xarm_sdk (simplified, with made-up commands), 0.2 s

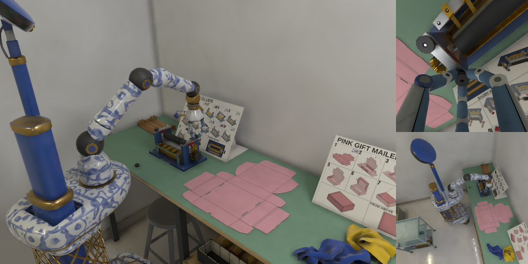R 565 -185 152, -1 0 -100, 100 6 -1, 19, tips 0 -17 146, 17 7 146, -15 9 147. Base. Camera -745 -1068 915, 75 50 -43, 53 -85 -6
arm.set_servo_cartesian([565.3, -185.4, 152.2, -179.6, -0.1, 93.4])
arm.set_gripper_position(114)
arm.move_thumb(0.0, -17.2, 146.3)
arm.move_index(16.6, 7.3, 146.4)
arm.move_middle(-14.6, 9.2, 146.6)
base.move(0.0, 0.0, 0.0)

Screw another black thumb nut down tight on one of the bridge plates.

arm.set_servo_cartesian([566.0, -186.6, 153.1, -179.5, 0.4, 64.4])
arm.set_gripper_position(26)
arm.move_thumb(0.0, -7.4, 141.8)
arm.move_index(1.0, 3.2, 138.7)
arm.move_middle(-0.7, 0.7, 139.0)
